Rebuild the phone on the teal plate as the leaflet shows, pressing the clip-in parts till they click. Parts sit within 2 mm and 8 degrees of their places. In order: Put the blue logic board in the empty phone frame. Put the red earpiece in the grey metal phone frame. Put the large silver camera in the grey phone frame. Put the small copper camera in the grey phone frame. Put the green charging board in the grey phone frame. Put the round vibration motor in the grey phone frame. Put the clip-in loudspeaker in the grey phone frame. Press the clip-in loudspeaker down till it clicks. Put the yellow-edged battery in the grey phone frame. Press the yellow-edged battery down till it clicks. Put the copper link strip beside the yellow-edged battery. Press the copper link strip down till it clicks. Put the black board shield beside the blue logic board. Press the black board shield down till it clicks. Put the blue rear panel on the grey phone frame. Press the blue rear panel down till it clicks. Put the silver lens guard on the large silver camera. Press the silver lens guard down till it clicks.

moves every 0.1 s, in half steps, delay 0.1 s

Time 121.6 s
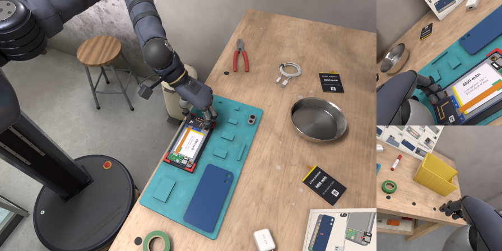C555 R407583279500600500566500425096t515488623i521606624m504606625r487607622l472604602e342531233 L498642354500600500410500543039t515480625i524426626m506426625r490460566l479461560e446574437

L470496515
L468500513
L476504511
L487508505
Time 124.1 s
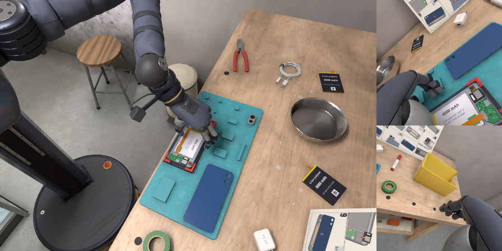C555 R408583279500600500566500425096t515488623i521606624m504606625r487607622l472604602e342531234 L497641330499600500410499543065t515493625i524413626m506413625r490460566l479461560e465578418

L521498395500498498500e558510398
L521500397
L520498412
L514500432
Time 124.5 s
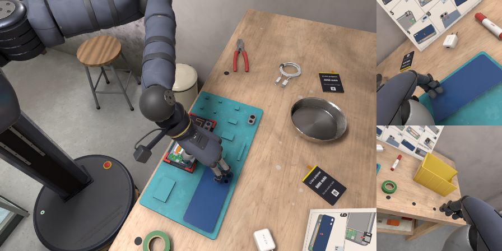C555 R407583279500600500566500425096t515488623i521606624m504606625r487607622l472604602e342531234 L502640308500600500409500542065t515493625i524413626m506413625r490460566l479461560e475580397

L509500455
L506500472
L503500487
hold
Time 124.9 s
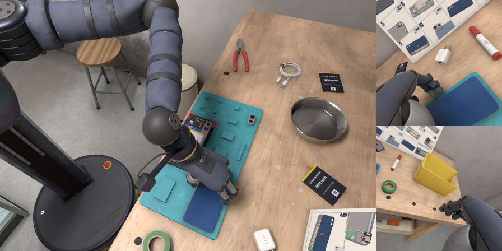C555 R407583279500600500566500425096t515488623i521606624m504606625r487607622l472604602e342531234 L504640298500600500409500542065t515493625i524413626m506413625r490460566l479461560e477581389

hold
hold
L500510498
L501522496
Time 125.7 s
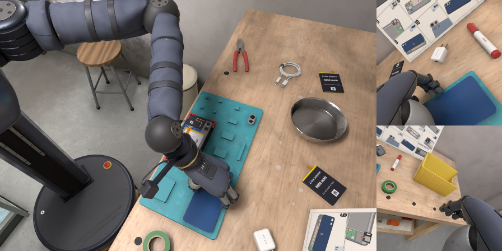C555 R407583279500600500566500425096t515488623i521606624m504606625r487607622l472604602e342531233 L505645298500600500409500542065t515493625i524413626m506413625r490460566l479461560e478583388

L498504500
hold
Lt500496500i500503500m500504500
Li500504500m500505500
Lt500496500i500499500m500500499
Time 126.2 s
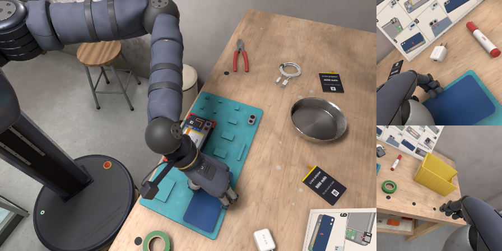C555 R407583279500600500566500425096t515488623i521606624m504606625r487607622l472604602e342531233 L504646298500600500409500542063t515492624i524414626m506414626r490460566l479461560e478583388

Lt500495500m500499500
hold
Lt500495500
hold
Lt500496500
Lt500496500
Li500499500
Lt500499500m500501500
Lt501495500i499502500m500503500r500500498l500500498
Lr500500497
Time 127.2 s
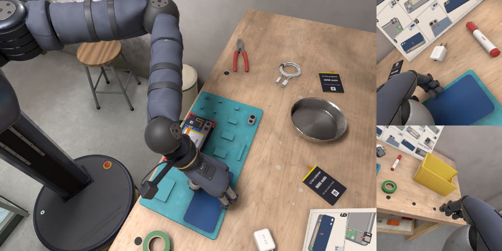C555 R407583279500600500566500425096t515488623i521606624m504606625r487607622l472604602e342531233 L504646298500600500409500542060t515488625i524412626m506414626r490460566l479461559e477583388

Ll501500497
Li500501500r500500497
Lr500500497l501499498
Ll500499498
hold
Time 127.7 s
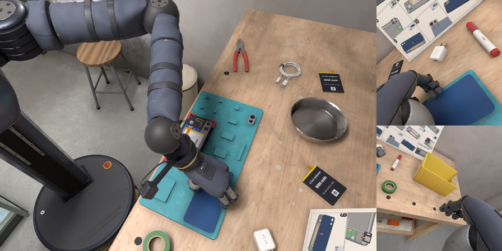C555 R407583279500600500566500425096t515488623i521606624m504606625r487607622l472604602e342531233 L504646298500600500409500542059t515488625i523414626m506414626r490460561l479460555e477583388

Lr500499499
L502500500
hold
hold
hold
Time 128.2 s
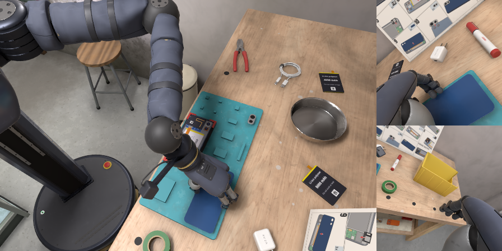C555 R407583279500600500566500425096t515488623i521606624m504606625r487607622l472604602e342531233 L504645298500600500409500542058t515487625i523414626m506414626r490459560l479460554e478583388

hold
L500500500l500500499
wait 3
Lt500497500l500500501
Lt500501500m500501500r500500502l500500502
Lt500505500i500499500m500499500r499500504l500501504
Lt500506500l500501504
Lt500506500r500500502l501501503
Lt500503500r500500502
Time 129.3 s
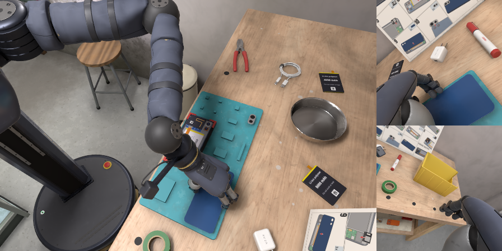C555 R407583279500600500566500425096t515488623i521606624m504606625r487607622l472604602e342531233 L505645298500600500409500542064t515492625i523413626m506414626r490459564l478461558e477583388

hold
L502498500500498500500l500500501
Lr500501501
L502500498
L502502498t500496500i500502500m500503499r500500499l500499499
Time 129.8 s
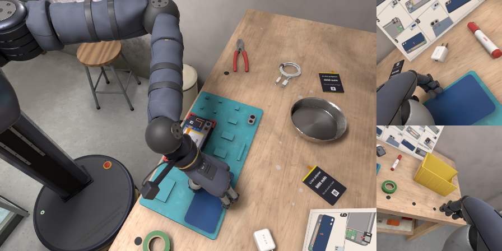C555 R407583279500600500566500425096t515488623i521606624m504606625r487607622l472604602e342531233 L505645298500600500409500541065t515493625i523413626m506413626r490460566l479461560e478583388

Lt500498500m500503500r501500500l501500500
Lt500496500i500504500m500505500r500500501
Li500504500m500505500r500500501
Lt500497500i500504500m500505500
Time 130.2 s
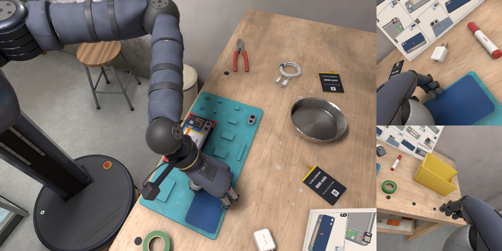C555 R407583279500600500566500425096t515488623i521606624m504606625r487607622l472604602e342531233 L505645297500600500409500541060t515491625i523416626m506417625r490460566l479461560e478583388

Lt500496500i500505500m500502500
Lt500501500m500501500
Li500505500
Lt500499500i500501500
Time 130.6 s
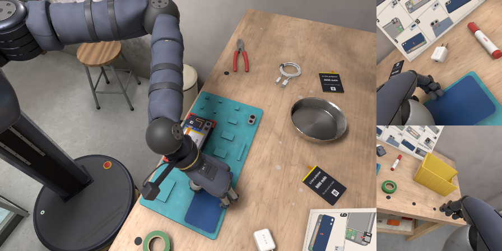C555 R407583279500600500566500425096t515488623i521606624m504606625r487607622l472604602e342531233 L505645297500600500409500541057t515491625i523420626m506418626r490460566l479461560e478583388

Lt500495500i500502500m500503500r500500498l500500498
Lr500500497l500500497
Lm500502499r500500497
Lr500500497l500500498
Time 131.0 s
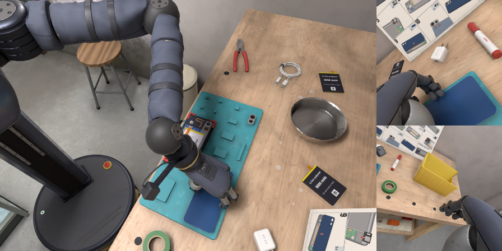C555 R407583279500600500566500425096t515488623i521606624m504606625r487607622l472604602e342531233 L505645297500600500409500541057t515491625i523421626m506418625r490460563l479461557e478583388

Lr500500497l500499498
hold
L500500500
L500494500r500499499l500499499
L498484502
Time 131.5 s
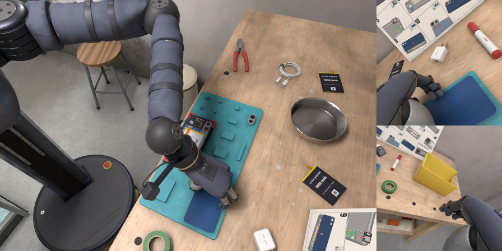C555 R407583279500600500566500425096t515488623i521606624m504606625r487607622l472604602e342531233 L505645298500600500409500541057t515491625i523421626m506418625r490460561l479460555e478583388

L497476513
L492476528
L485482552
L477490574
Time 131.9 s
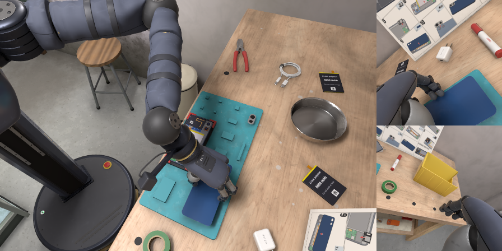C555 R407583279500600500566500425096t515488623i521606624m504606625r487607622l472604602e341531233 L503640304500600500409500541057t515491625i524421626m506418625r490459560l478459554e476581395

L474496589
L473498594500502500500
L471500592
L472500588
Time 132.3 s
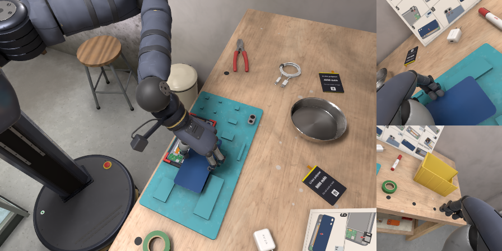C555 R407583279500600500566500425096t515488623i521606624m504606625r487607622l472604602e342531233 L497640324501600500409501542057t515491625i524421626m506418625r490459560l478459554e467579415

L477500572
L483502555
L491508535500502502500
L496510517
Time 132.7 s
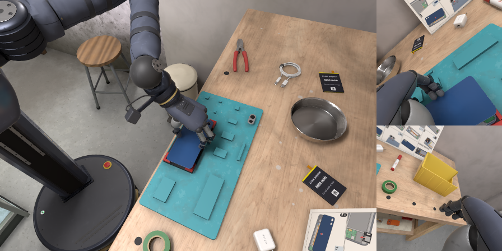C555 R407583279500600500566500425096t515488623i521606624m504606625r487607622l472604602e342531233 L493641337500600499409501542057t515491625i524421626m506418625r490459560l478459554e458576426

hold
L500502500
hold
hold
L500504500
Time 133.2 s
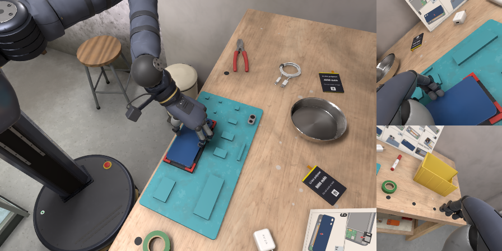C555 R407583279500600500566500425096t515488623i521606624m504606625r487607622l472604602e342531233 L493642338500600500409500542057t515491625i524421626m506418625r490459560l478459554e458576427

L502506500500498500500
L500506500
L500504500
hold
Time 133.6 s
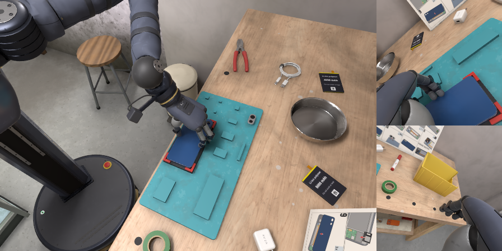C555 R407583279500600500566500425096t515488623i521606624m504606625r487607622l472604602e342531233 L493643338500600500409500542057t515491625i524421626m506418625r490459560l478459554e458576426

hold
L498500500
Lt500497500i500500499m500501500r500500501l501501501
Lt500499500i500496500m500498500r500500502l501502503
Lt500502500i500494500m500496500l500501504
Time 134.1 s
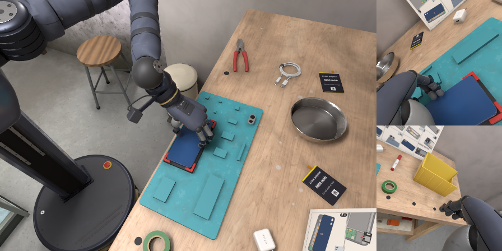C555 R407583279500600500566500425096t515488623i521606624m504606625r487607622l472604602e342531234 L493643338500600500409500542057t515491625i524420625m506417625r490459561l479460556e458576426

Li500494500m500496500r500500502l500501504
Lr500500502l500500502
Ll500500501
Lr499500502
hold
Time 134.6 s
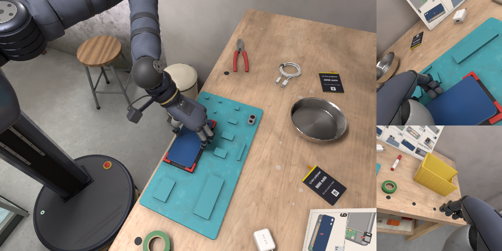C555 R407583279500600500566500425096t515488623i521606624m504606625r487607622l472604602e342531233 L493643338500600500409500542064t515493625i524414625m506414625r490459565l478461559e458576426

hold
L500496500r500501501
L497494503
L476494513
L456496526
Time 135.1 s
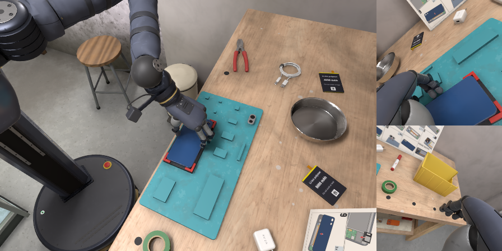C555 R408583279500600500566500425096t515488623i521606624m504606625r487607622l472604602e342531233 L491642339500600500409500542064t515493625i524414625m506414625r490460566l478461559e457576428

L456500526e475498526
L467502519e483502518
L484506510e491502508
L496514501
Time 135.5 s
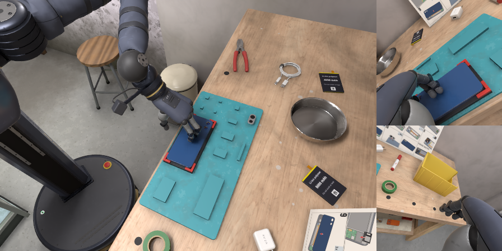C555 R407583279500600500566500425096t515488623i521606624m504606625r487607622l472604602e342531233 L484642343500600500409501542064t515493625i524414625m506414625r490460566l478461559e452575432

L500518500
L498522500
L498526502
L498530502
